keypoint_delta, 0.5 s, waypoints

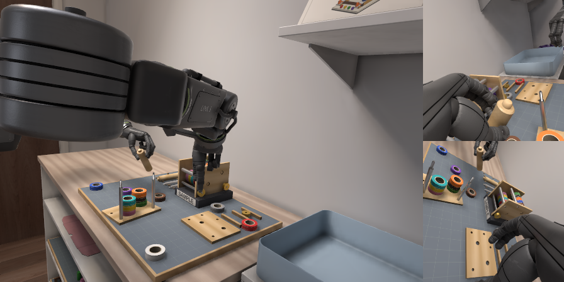R -15 211 592, 0 100 0, -8 0 100, 53, tips 12 6 105, 20 72 105, 6 72 105, -8 34 55, -18 33 50. L -213 240 893, 29 81 -51, -95 31 -5, 18, tips 13 -23 104, 20 -54 105, 6 -54 106, -9 -35 47, -18 -36 43. Base. Camera 401, 1 20 98, 100 -6 0

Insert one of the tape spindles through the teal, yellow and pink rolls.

R500500500501500496499500505t500499500i500500500m500500500r500500500l500500499 L479525447546444451516459466t500488497i499505499m500506498r500500500l500501501 B500499500
